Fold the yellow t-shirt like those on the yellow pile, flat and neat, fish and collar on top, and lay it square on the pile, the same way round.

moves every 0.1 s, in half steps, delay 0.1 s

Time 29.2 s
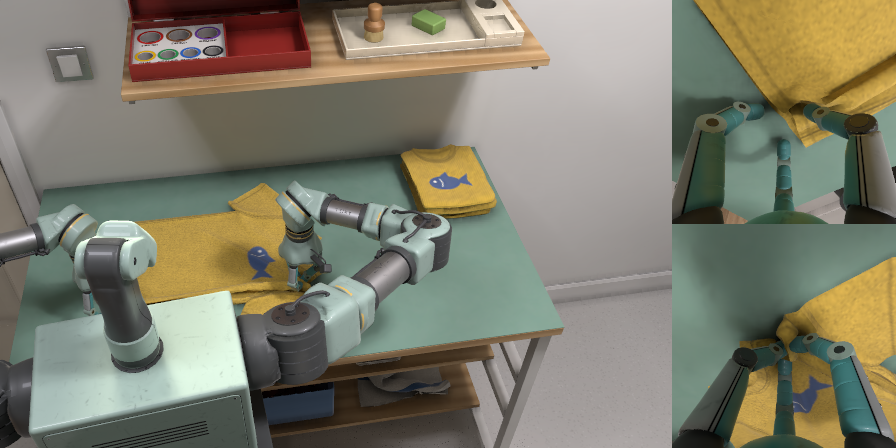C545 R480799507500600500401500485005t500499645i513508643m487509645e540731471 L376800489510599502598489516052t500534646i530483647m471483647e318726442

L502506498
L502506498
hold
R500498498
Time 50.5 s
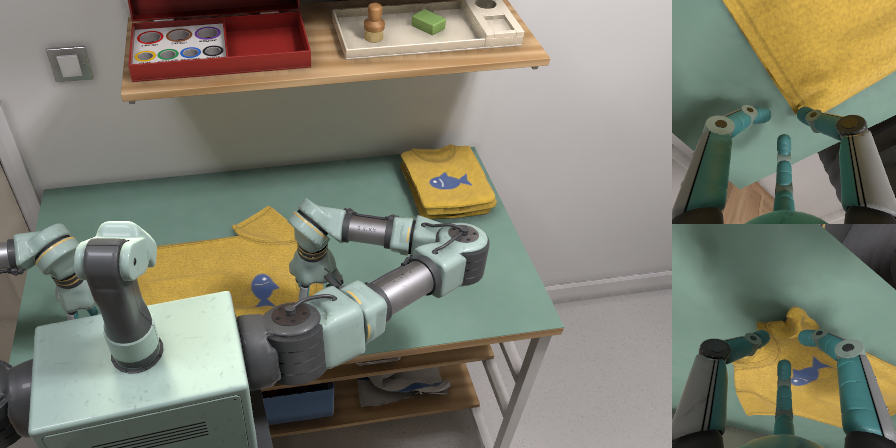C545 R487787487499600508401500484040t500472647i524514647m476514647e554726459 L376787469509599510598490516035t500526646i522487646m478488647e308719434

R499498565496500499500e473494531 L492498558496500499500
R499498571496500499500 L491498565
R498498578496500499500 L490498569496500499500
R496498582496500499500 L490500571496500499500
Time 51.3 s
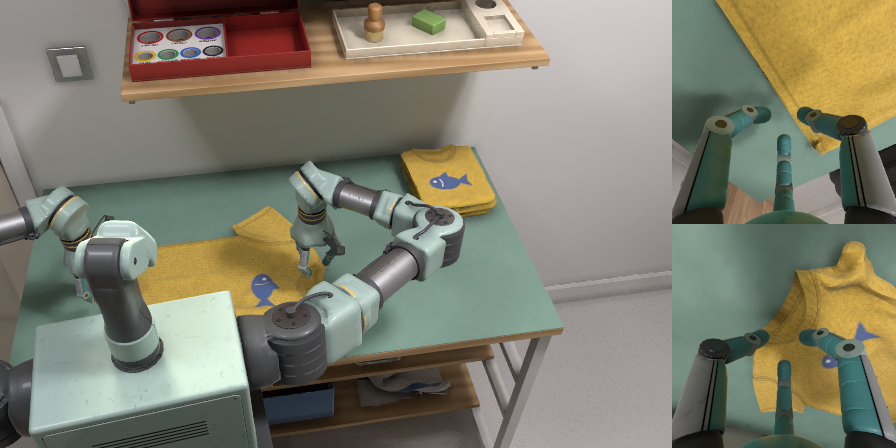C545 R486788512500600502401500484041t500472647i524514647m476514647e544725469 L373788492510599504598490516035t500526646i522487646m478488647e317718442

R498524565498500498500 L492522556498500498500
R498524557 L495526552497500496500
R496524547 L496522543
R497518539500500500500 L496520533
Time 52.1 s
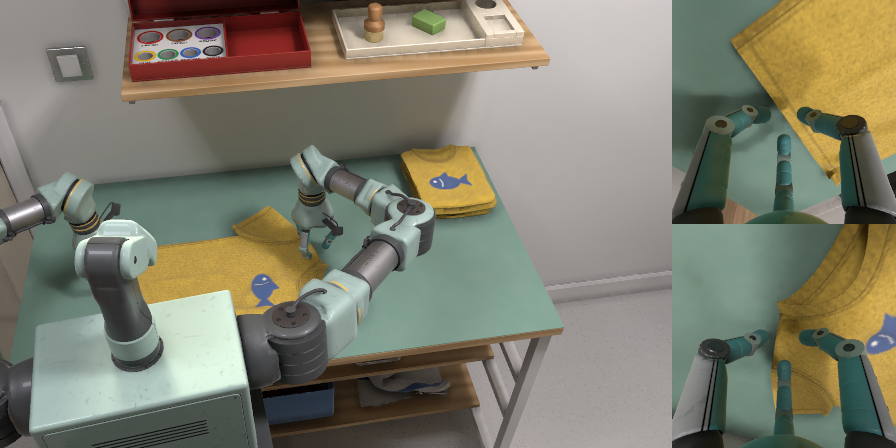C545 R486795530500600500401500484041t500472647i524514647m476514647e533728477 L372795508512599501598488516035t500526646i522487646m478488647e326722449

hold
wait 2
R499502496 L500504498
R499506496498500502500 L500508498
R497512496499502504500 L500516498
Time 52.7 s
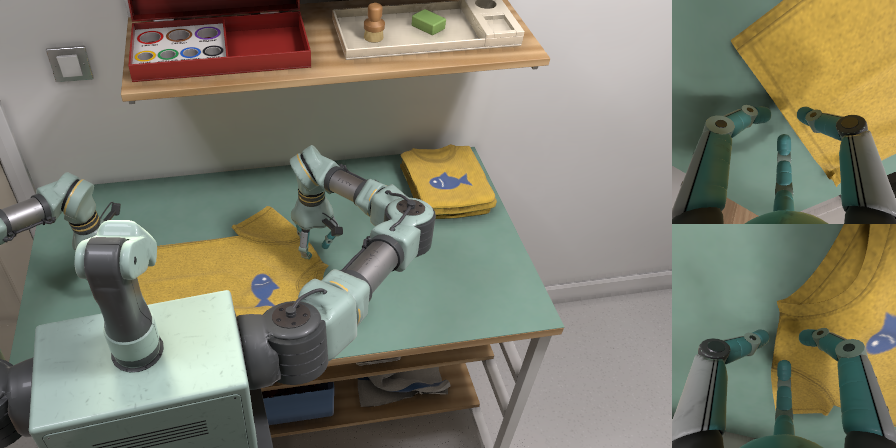C545 R486795530500600500401500484041t500472647i524514647m476514647e533728477 L372795508512599502598488516035t500526646i522487646m478488647e326722449

R497514496 L500518498
R497516496501502504500 L500518498
R497514496501500504500 L500514498
L500508498
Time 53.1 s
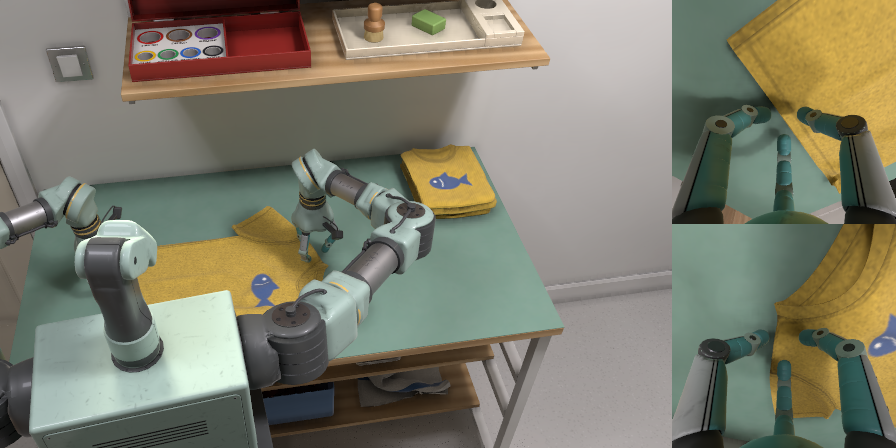C545 R486798529498600499401498485041t500472647i524514647m476514647e533730477 L372798508512599501598488516035t500526646i522487646m478488647e327724450

hold
R500498498
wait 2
L499498496
R499500496 L499502496
R499504496 L499504496
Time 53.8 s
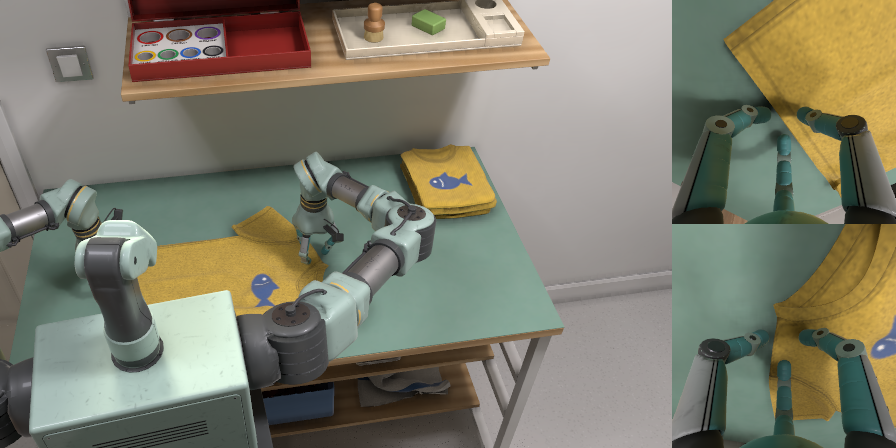C545 R486799530497600499401497485041t500472647i524514647m476514647e533731476 L372799508512599502598488516035t500526646i522487646m478488647e327725450

R499506496 L500506498
R498504498 L500506498
R498504498 L500508498
R498504498 L499508496
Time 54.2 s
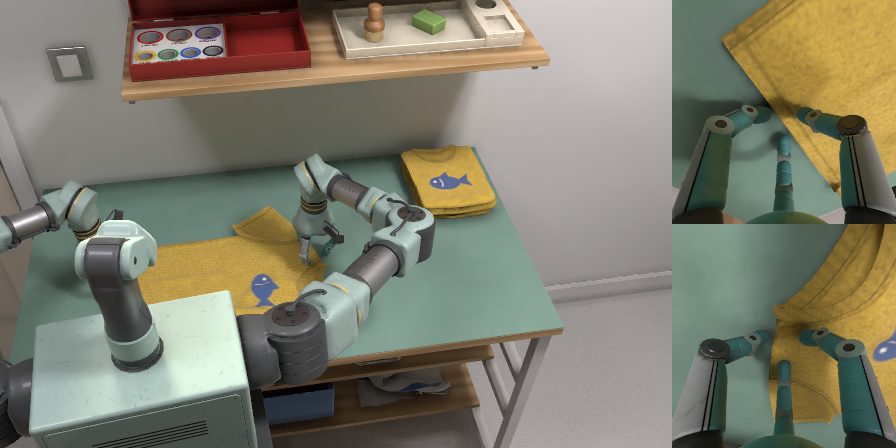C545 R486800529497600499401497485041t500472647i524514647m476514647e533732476 L372800508512599502598488516035t500526646i522487646m478488647e327726450

R498506498 L499508496500500498500
Rm499500500 L499506496
hold
Li499500501m500499501
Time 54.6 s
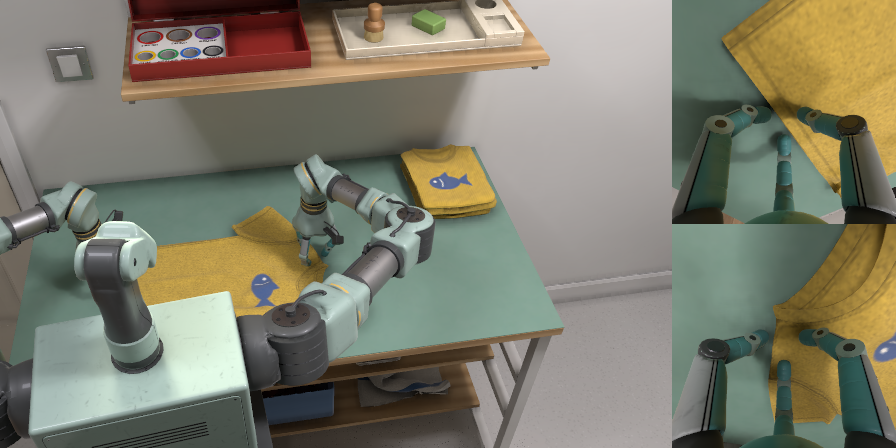C545 R485801529497600500401497485040t500472647i525514647m476514647e533732476 L372800508512599502598488516035t500526646i522488646m478488646e327726450

R500504498i500501500 L502506498
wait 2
Rt500504500i496498500m503498500 Lt500496500i497502500m504501500
Rt500505500m504498500 L506506497t500495500i496503500m505502500
Rt500506500i496498500 L510506498t500495500
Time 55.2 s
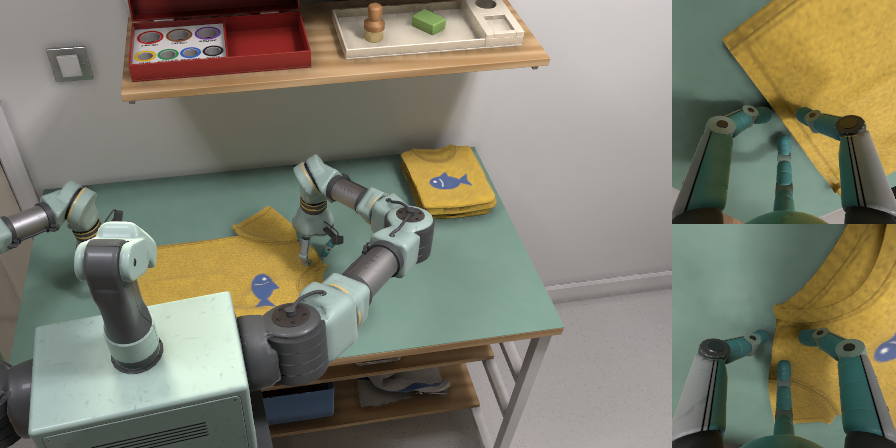C545 R485801529497600500401497485039t500472647i524513647m477514647e533732477 L372800508512599502598488516033t500523646i521488647m478488647e327726450

R497504496t500506500i495498500m504497500 L514504498t500495500i495503500m505502500
Rt500506500i495498500m504497500 L514504499t500495500i496502500m504503500
Rt500506500i495498500m505498500 L516504501t500495500i496502500m504504500
R499504496t500506500i495498500m505498500 L516502501t500495500i496503500m504504500
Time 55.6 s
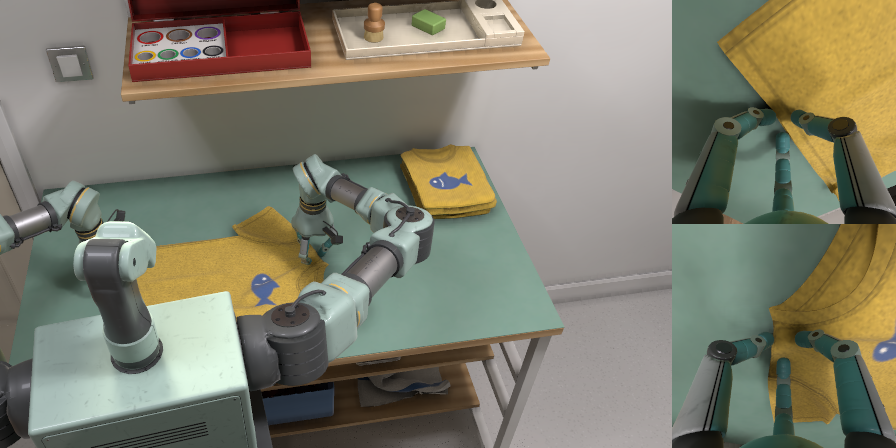C545 R485801529497600500401497485029t500479647i520511647m479511647e533732477 L374800508512599501598488516022t500517646i516490647m483488647e328726450

R499504496t500506500i495497500m505498500 L516502499t500495500i496503500
R499504496t500506500i495497500m505498500 L514502499t500495500i496503500m503504500
Rt500507499i494497499m506497499 L514504499t500495500i496503500m504504500
R499504496t500507499i494497499m506497499 L516504499t500495500i496503500
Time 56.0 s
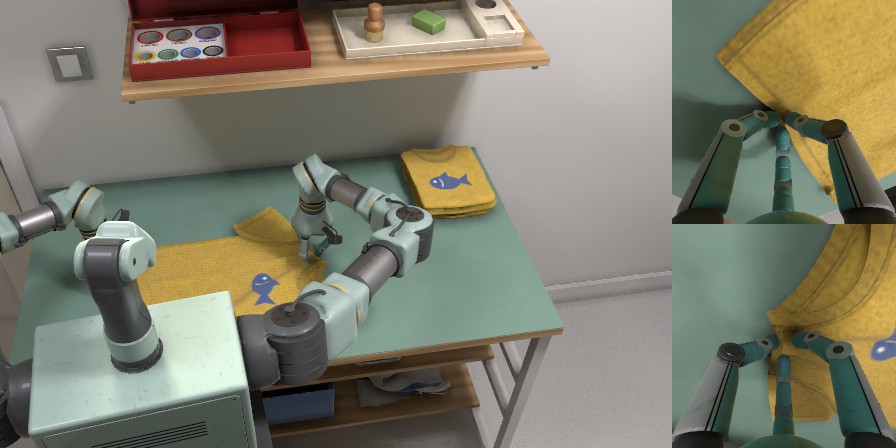C545 R485800530496600500401496484019t500487647i516509647m483509647e533732477 L376801509512599501598488516010t500511647i511493647m487491646e329726451

Rt500506499i494497499m506497499 L516504499t500495500i496503500m504503500
Rt500505500 L516504499t500495500i496503500m504503500
Rt500505500i495498500m505498500 Lt500495500i496503500m503504500
Rt500506500i495497500m505497500 L508504497t500494500i496504500m504504500
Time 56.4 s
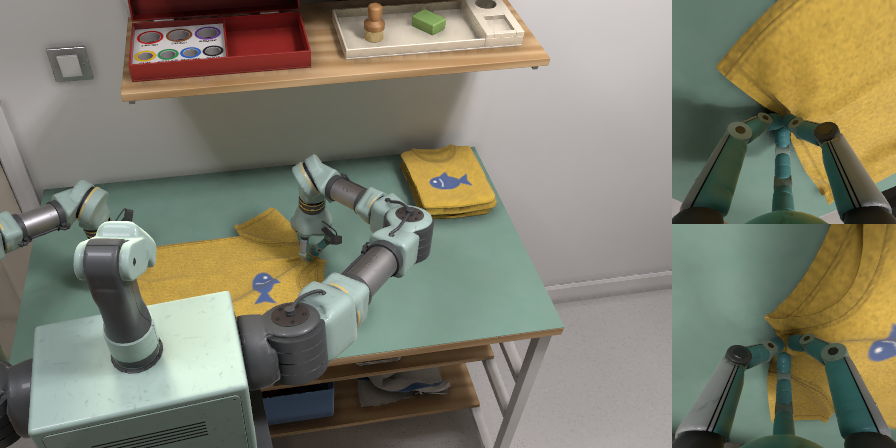C545 R484801529496600500401496484008t500492647i512507647m487507647e532732477 L378800509512599502598488516002t500506647i507494647m491492647e331726452

Rt500507499i499500500m505497500 Li495505499m502504499
R502506498t500505498m506496499 Lt500493496i492507495m507507496
Ri497498499m503498499 L506506497t500482489i480514485m520515486
R501506496t500513493i485491492m514491492 Lt500474482i470520474m530520475
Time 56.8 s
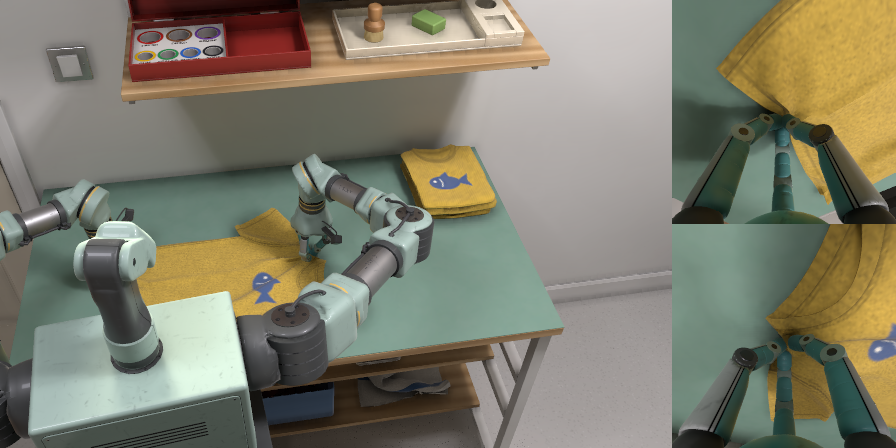C545 R484800530496600500401496484005t500495648i512507648m490507648e532732477 L378800509512599502598488516000t500504648i506494648m491492648e331726452

Rt500522487i474484482m524485482 Lt500472480i468521470m533521472
R501504496t500528480i467480473m531481473 L503504495m532521472
Rm528485475
Rm527486477
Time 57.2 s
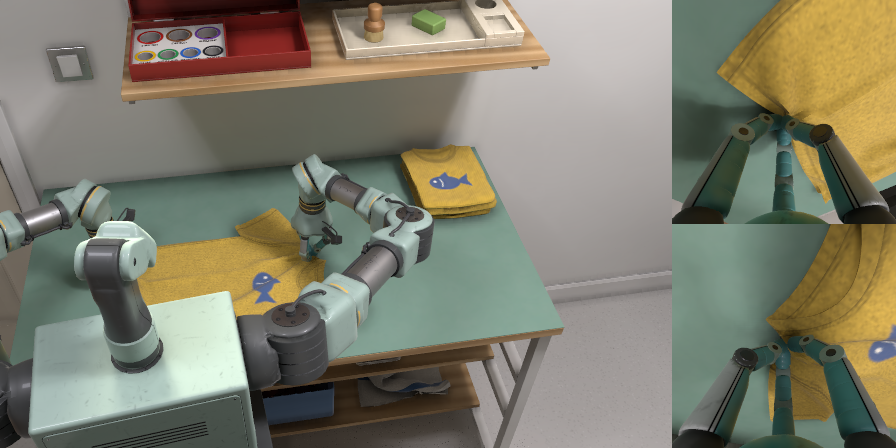C545 R485801529496600500401496484000t500497647i510507647m494502645e532732477 L379800509512599501598488516000t500503647i506494648m492496647e332726453

L499504496
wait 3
R501498496 L499500494500500500500
R501492496 L497494494
R501486496500498500500 L495488493
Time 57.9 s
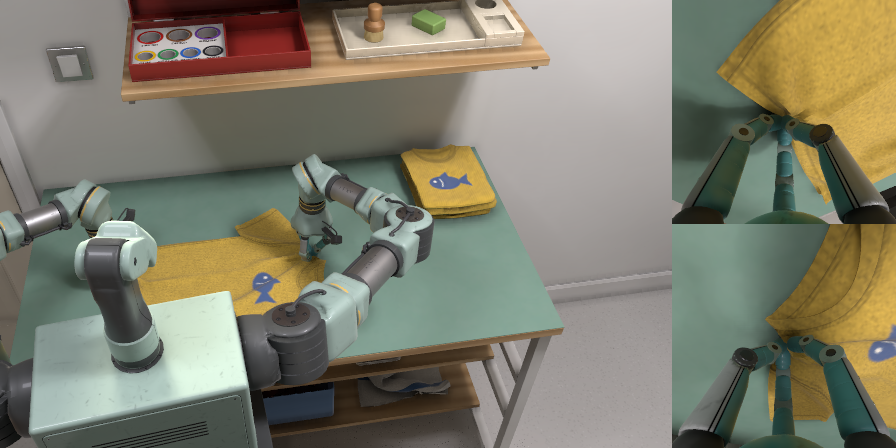C545 R485801529496600500401496485000t500496647i510507647m494502645e532732477 L379800509512599502598488516000t500503647i505494648m492496647e331726452

R501480496 L492480491
R501474496 L492476489
R501472494 L492474489
R503474491 L492476489
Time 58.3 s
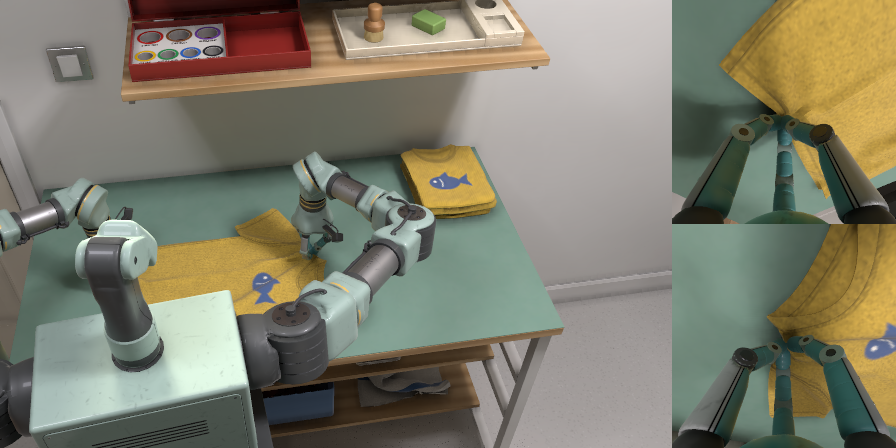C545 R485798529496600499401496484000t500496648i510507647m494502645e533731476 L378798508512599502598488516000t500503647i505494648m492496647e330725452

R502476489 L490478490
R502480489 L490482490
R502482489 L492484489
hold
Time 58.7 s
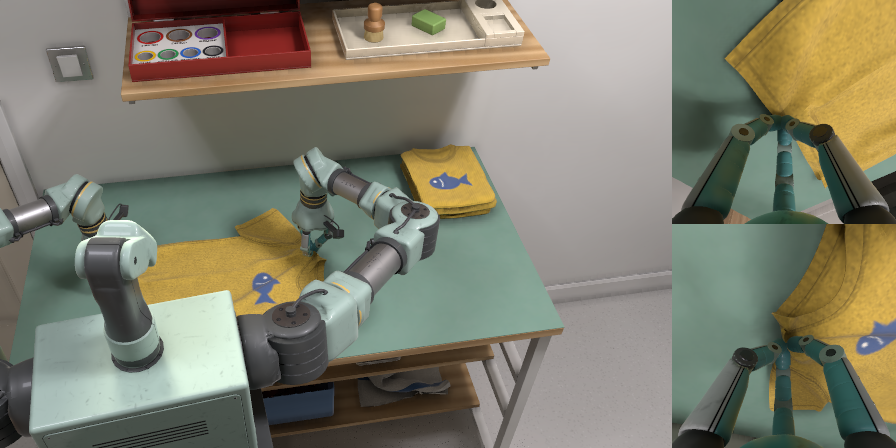C545 R485794528496600499401496484000t500496648i510507647m494502645e535729476 L377795507512599502598488516000t500503647i505494648m492496647e327722450

hold
hold
hold
hold
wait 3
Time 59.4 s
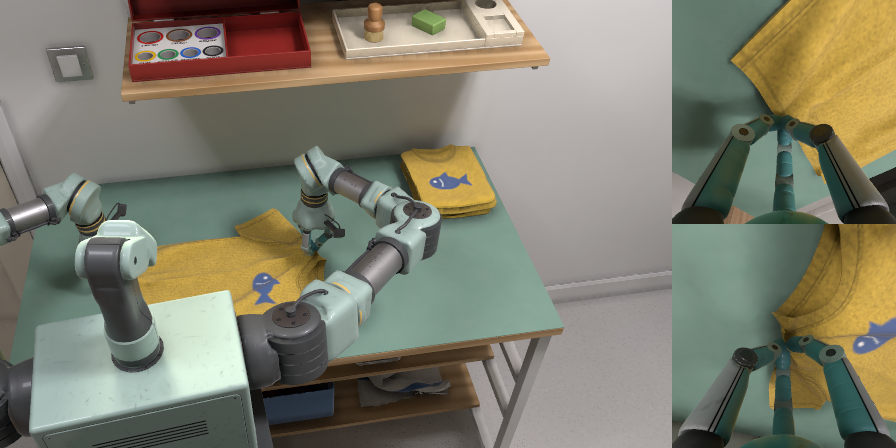C545 R486793527496600499401496484000t500496648i510507647m494502645e535728475 L376794506512599502598488516000t500503647i505494648m492496647e327722450

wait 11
R499490494498500498500 L499490494
R501482492 L498482490
R502474487 L498474486498500500500
R503468485498500500500 L497470482
R503466481 L496468480
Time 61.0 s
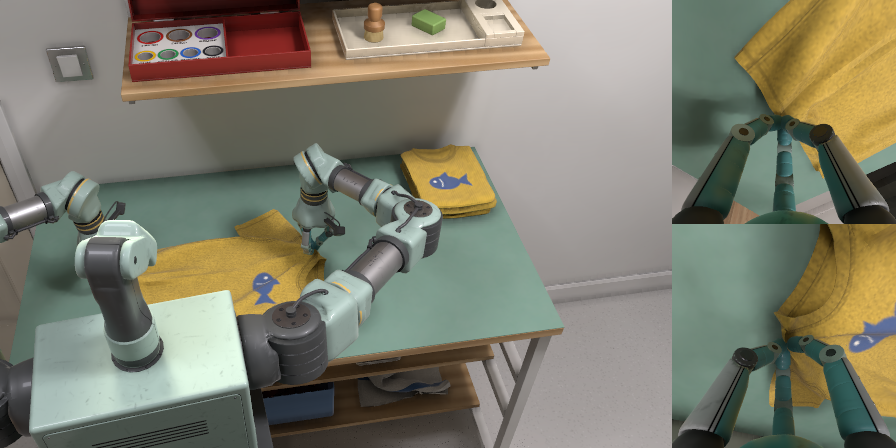C545 R486791526497600498401497484000t500496647i510507647m494502645e536727475 L376791505512599501598488516000t500503647i505494648m492496647e326720449

R504462479496500499500 L496464478498500498500
R504460477 L498460476496500499500
R506456475496500499500 L497458474
R505456471496500499500 L497456472496500501500
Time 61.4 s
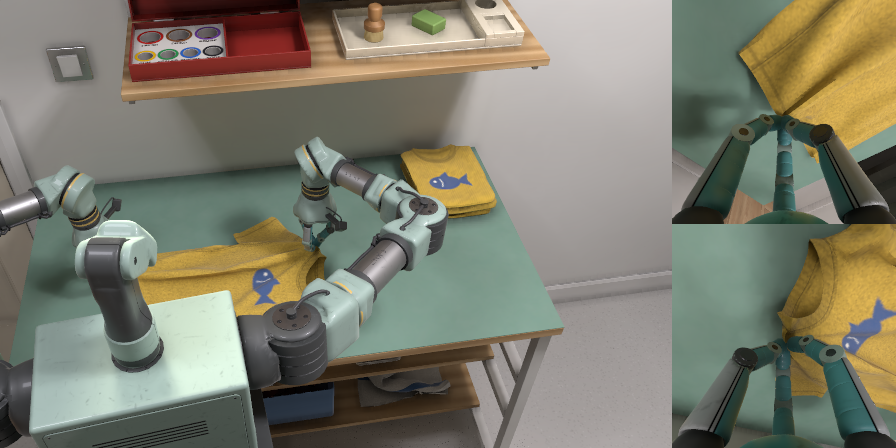C545 R487785523497600496401497484000t500496647i510507647m494502645e538724475 L376785501513599499598488516000t500503647i505494648m492496647e324717448

R507454468496502499500 L498456468496500499500
R506454464496502499500 L500454465494500499500
R505452462494500499500 L502454463
R505452460 L503454461496500499500
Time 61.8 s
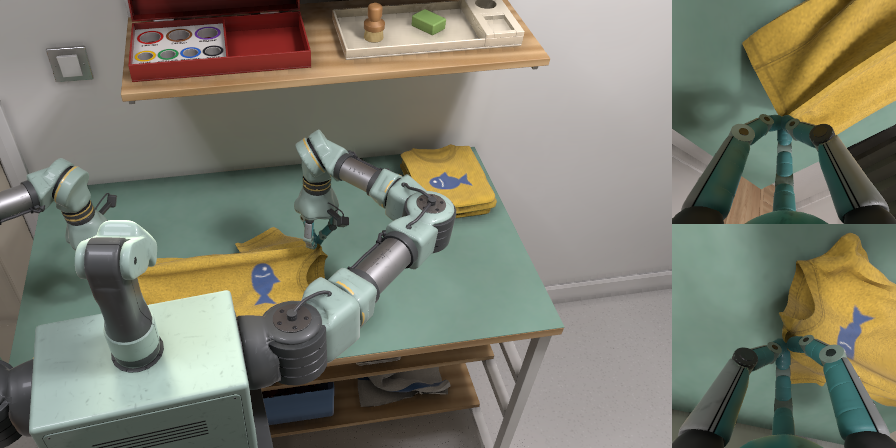C545 R488778518498600494401497485000t500496647i510507647m494502645e540720473 L376778496513599497598488517000t500503647i505494648m492496647e321712446

R507452458496500499500 L503454459496500499500
R506454454496500499500 L504454455494500499500
R506454452494500499500 L504454453
R508458452 L506456452496502499500
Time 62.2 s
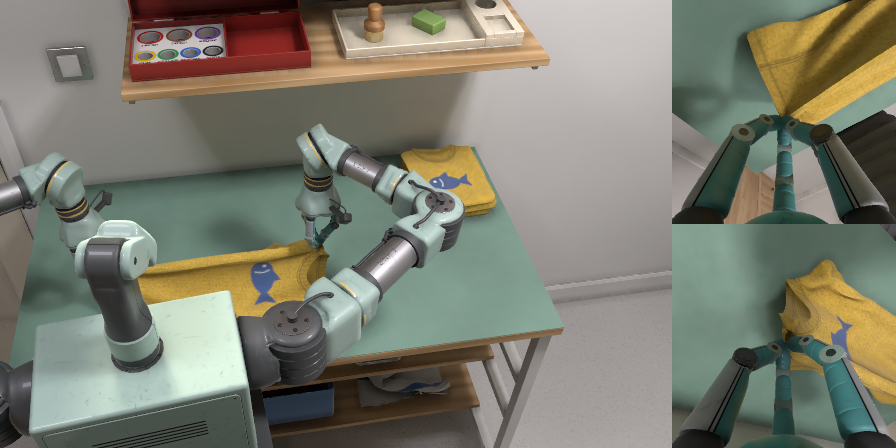C545 R489770511498600491401497484000t500496647i510507647m494502645e543716470 L376770489513599494598488517000t500503647i505494648m492496647e319707444

R508460452496500499500 L506460452496502499500
R507462450496500499500 L506462452496500499500
R505464450 L505466450496500499500
R505468450496500499500 L505468450496500499500
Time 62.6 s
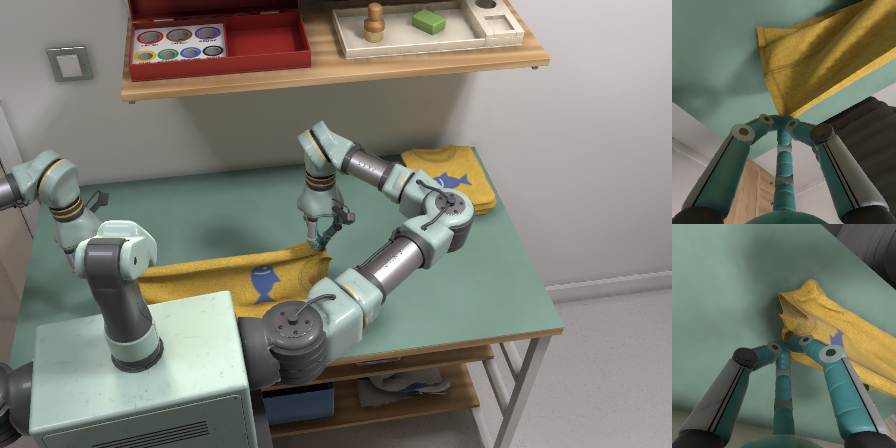C545 R491763502499599489401497484000t500496647i510507647m494502645e547714467 L378764481514599492598488517000t500503647i505494648m492496647e316704441

R508470452 L506470452496500499500
R506470452 L508472454496500501500
R506474454498500500500 L506476454
R506476456496500501500 L506478456498500500500
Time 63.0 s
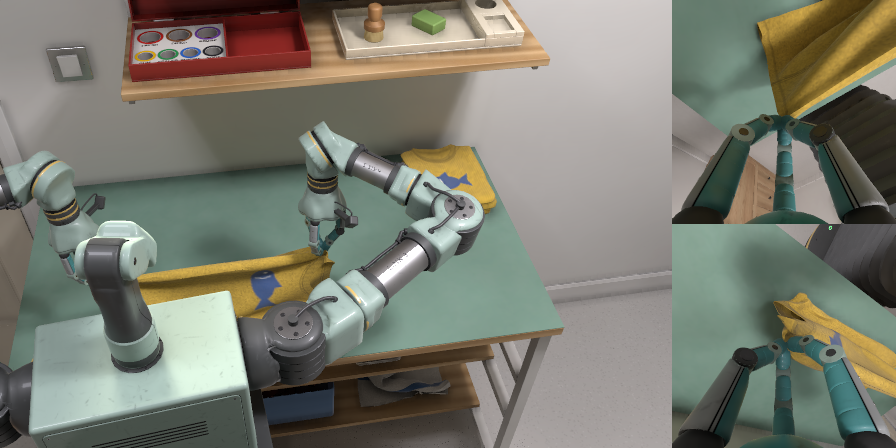C545 R492759494499599487401497484000t500496647i510507647m494502645e550712464 L379759474514599490598488517000t500503647i505494648m492496647e314701438

R507480458 L505480459498500498500
R505482462 L505482462
R504484465 L504484465
R503486469 L503488469498500500500
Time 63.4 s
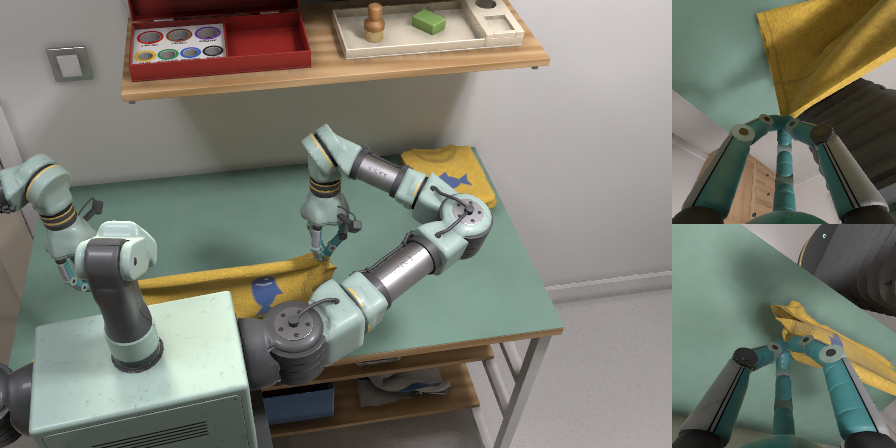C545 R493756488499599486401496485000t500496647i510507647m494502645e553711461 L380756467514598489598488517000t500503647i505494648m492496647e312700436

R501488473498500498500 L501488473
R501492482
hold
L499498496
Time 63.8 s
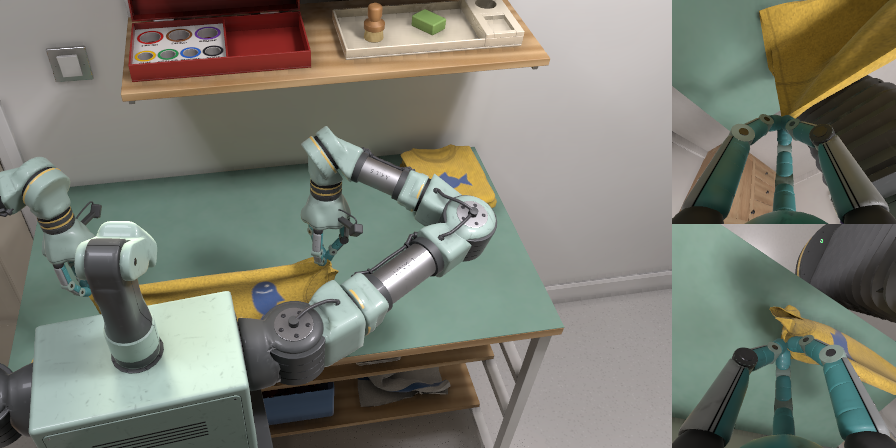C545 R494754484499599485401497485000t500496647i510507647m494502645e554710459 L380754463514598488598488517000t500503647i505494648m492496647e311699435

hold
hold
hold
hold
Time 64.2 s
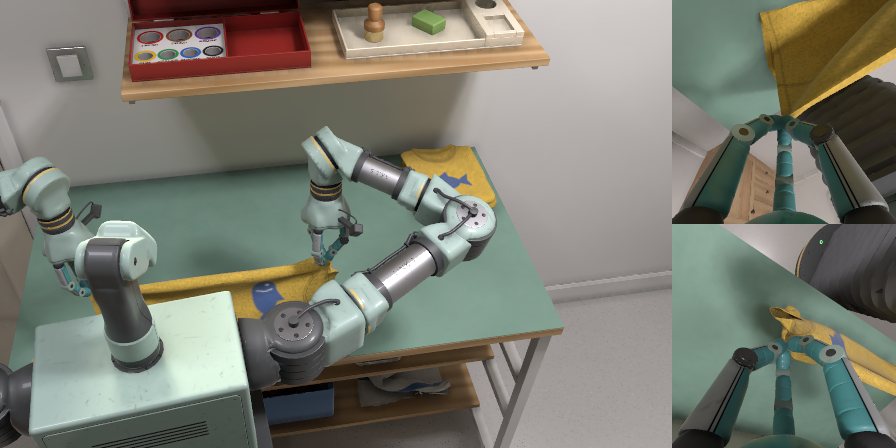C545 R494754484499599485401497485000t500496647i510507647m494502645e554710459 L381754463514598488598488517000t500503647i505494648m492496647e311699435

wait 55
L501504492
L502512487
L503520483
L504526479
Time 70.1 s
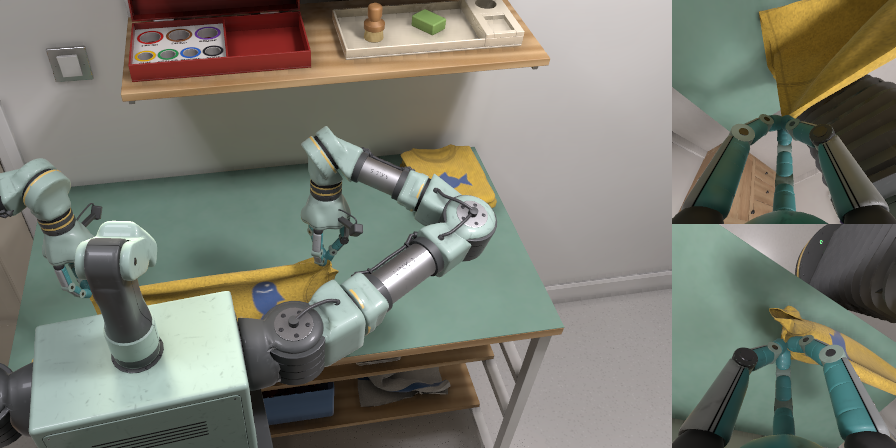C545 R494754484499599485401497485000t500496647i510507647m494503645e554710459 L381755462514598488598488517000t500503647i505494648m492496647e311699435

L506530477500500498500
L506534475
L508538474498500498500
L509542472
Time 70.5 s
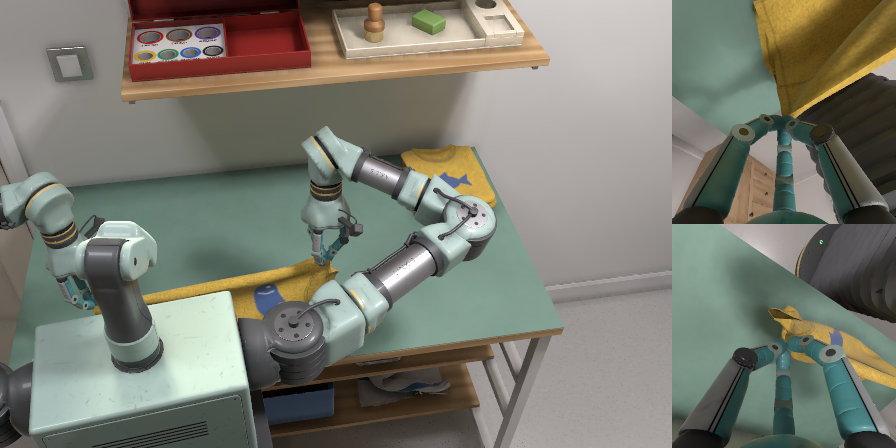C545 R494754484499599485401497485000t500496647i510507647m494503645e554710459 L382760459514598488598488517000t500503647i505494648m492496647e310703435

L512546474
L511548472498500500500
L513550473
L515550473498500500500
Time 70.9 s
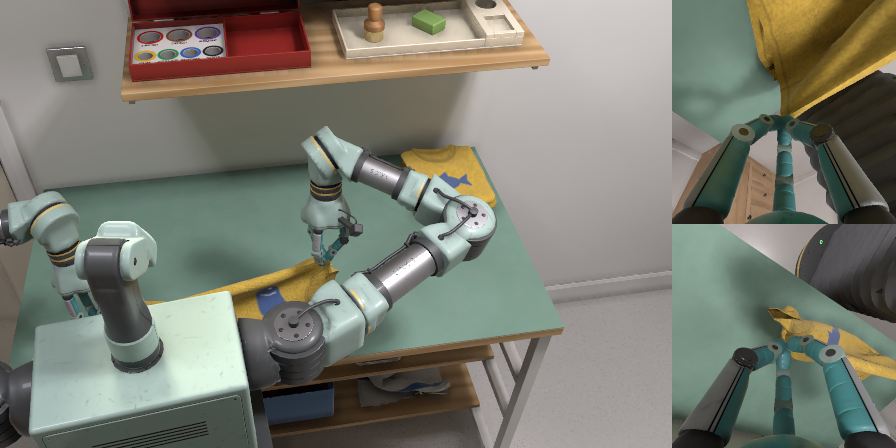C545 R494754484499599485401497485000t500496647i510507647m494503645e554710459 L384769455515598487598488518000t500503647i505494648m492496647e310709436

L518552474498500498500
L518550476
L517550481
L516548485
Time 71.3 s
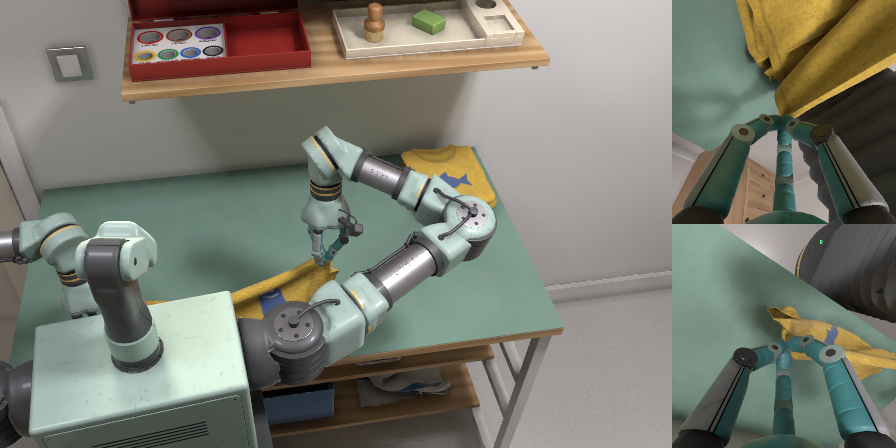C545 R494754484499599485401497485000t500496647i510507647m494503645e554710459 L386777451515598486598488518000t500503647i505494648m492496647e312715437

L514546489
L515544493
L513540496
L511536496
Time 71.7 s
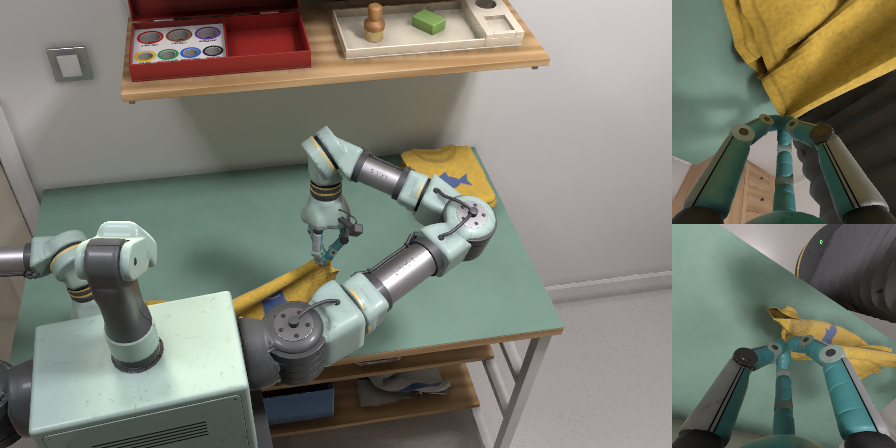C545 R494754484499599485401497485000t500496647i510507647m494503645e554710459 L390786449515598485598488518000t500503647i505494648m492496647e314721439

L509530496
L508524497
L504514499
hold
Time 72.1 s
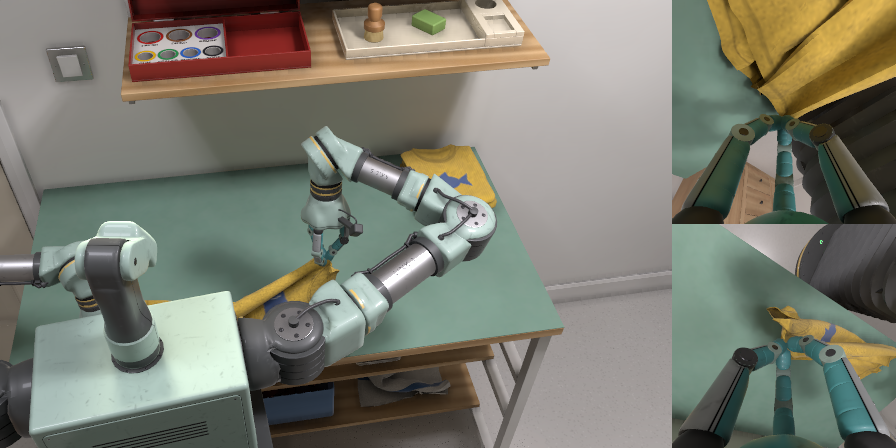C545 R494754484499599485401497485000t500496647i510507647m494503645e554710459 L392792449515598485598488518000t500503647i505494648m492496647e315726440

hold
hold
hold
hold
hold
hold
hold
hold
hold
hold
Ri468480473
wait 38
L499500496i469521471m531517473
L499504496t500484488i478516481m522512482
L497508496t500508498i501502495m500499495
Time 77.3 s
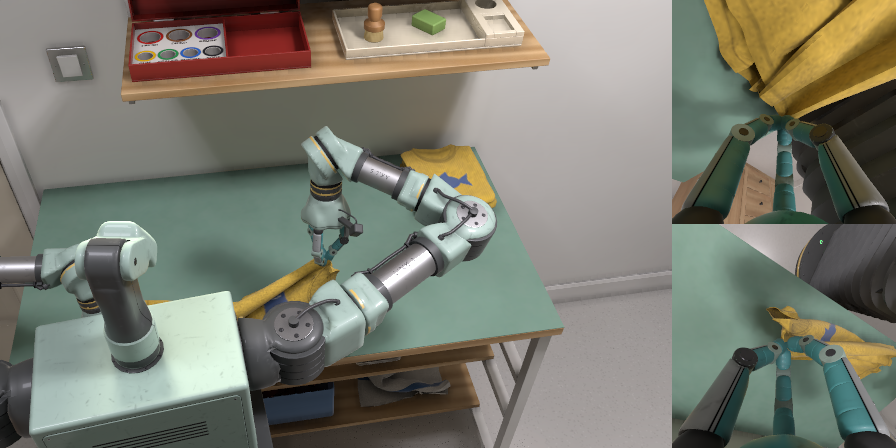C545 R494754484499599485401497485000t500496647i510507647m494503645e554710459 L392793449515598485598488518000t500503647i505494648m492496647e316726440

L497510496498500500500t500524500i521491499m482489500
L497510496t500524501i523490501m479487502
L497508496t500521501i520490502m482489503
L497498496t500511500
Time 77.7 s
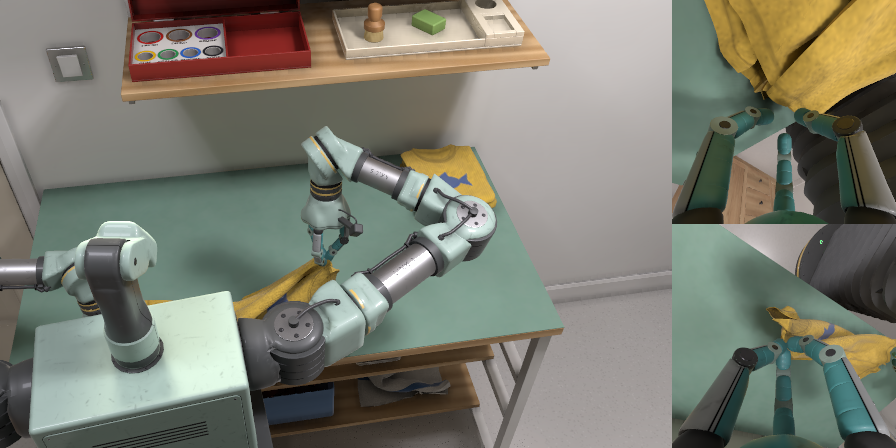C545 R494754484499599485401497485000t500496647i510507647m494503645e554710459 L392795449515598484598488518036t500525647i522487647m477487647e316728440

L495488497502500500500m497498500
L493480497504500501500i502499500
L489476498506500501500
L489472498506500501500
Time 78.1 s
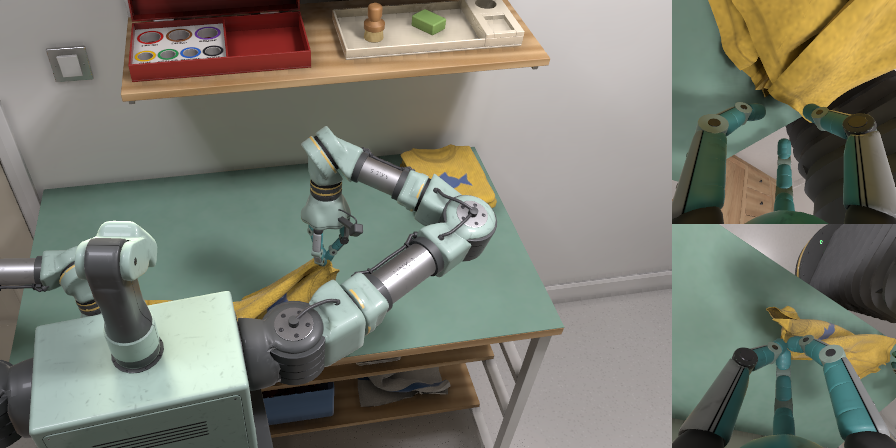C545 R494754484499599485401497485000t500496647i510507647m494503645e554710459 L391794448515598486598488518050t500533647i528484647m471484647e315727440

L490472500506500501500
L492472503508500501500
L492474510511500502500
L491476516513500502500
